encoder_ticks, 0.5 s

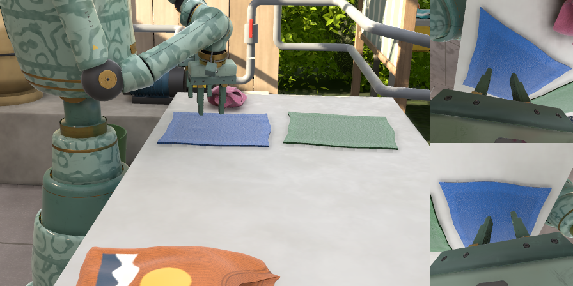R joints 17 8 -31 109 141 148 52, 357 -93 878, -4 12 -99, -96 -28 0, 40. L joints 49 35 -83 120 72 -89 35, 313 55 881, 7 -28 -96, 96 27 -1, 40. Torso joints 406. Base. Camera 482 -1472 1269, -8 94 -33, 100 8 0
2239,2137,1697,3285,3657,3734,2640,40,2604,2443,1102,3415,2872,1037,2442,40,406,0,0,2048

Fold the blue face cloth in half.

2317,2093,1727,3161,3622,3726,2661,40,2692,2393,1110,3255,3017,999,2284,40,406,0,0,2048
